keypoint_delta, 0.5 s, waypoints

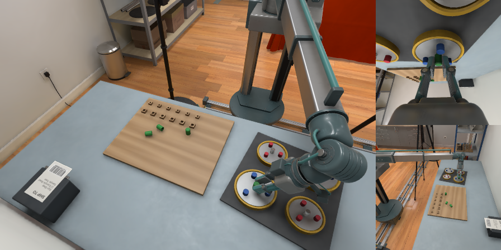R 167 582 272, -46 87 20, -42 -1 -91, 17. Base. Camera 633, -5 75 66, 100 7 0

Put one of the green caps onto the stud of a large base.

R499500500508501514496501486 B500501500
